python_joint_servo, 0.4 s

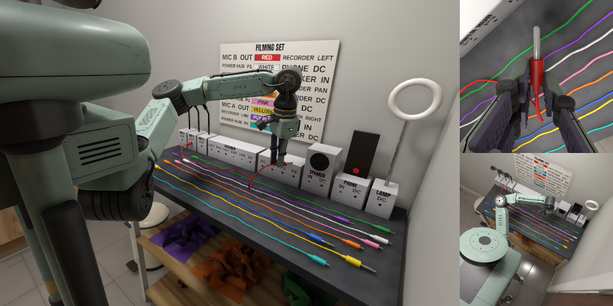R joints -39 112 73 106 -109 -100 -34, 668 -130 972, 10 5 -99, -60 -79 -10, 13. Torso joints 584. Base. Camera 59 -414 1252, 73 58 -37, 63 -78 3
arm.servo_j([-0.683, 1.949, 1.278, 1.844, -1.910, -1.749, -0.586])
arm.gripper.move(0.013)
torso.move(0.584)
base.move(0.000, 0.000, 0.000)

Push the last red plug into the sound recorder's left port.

arm.servo_j([-0.930, 1.906, 1.258, 1.931, -1.890, -1.757, -0.604])
arm.gripper.move(0.000)
